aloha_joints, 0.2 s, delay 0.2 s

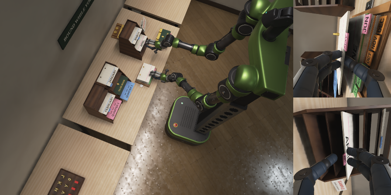R joints 3 6 80 0 -61 -1, 669 -248 126, 91 -3 -42, 42 -1 91, 18, tips 0 -18 145, 12 17 146, -12 17 147. L joints -42 2 66 -34 -43 59, 547 -27 64, 97 -5 -22, -22 1 -98, 1, tips 0 10 145, 12 -9 146, -12 -9 146. Torso joints 816. Base. Camera 434 808 1723, 5 -35 -94, -94 -32 7
[-0.731, 0.032, 1.158, -0.594, -0.744, 1.029, 0.01, 0.000, 0.010, 0.145, 0.012, -0.009, 0.146, -0.012, -0.009, 0.146, 0.050, 0.104, 1.392, 0.006, -1.058, -0.020, 0.14, 0.000, -0.018, 0.145, 0.012, 0.017, 0.146, -0.012, 0.017, 0.147, 0.816, 0.000, 0.000, 0.000]

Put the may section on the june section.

[-0.731, 0.000, 1.281, -0.412, -0.903, 0.870, 0.13, 0.000, 0.019, 0.145, 0.012, -0.018, 0.146, -0.012, -0.017, 0.146, 0.050, 0.109, 1.385, 0.007, -1.059, -0.021, 0.14, 0.000, -0.018, 0.145, 0.012, 0.017, 0.146, -0.012, 0.017, 0.147, 0.816, 0.000, 0.000, 0.000]
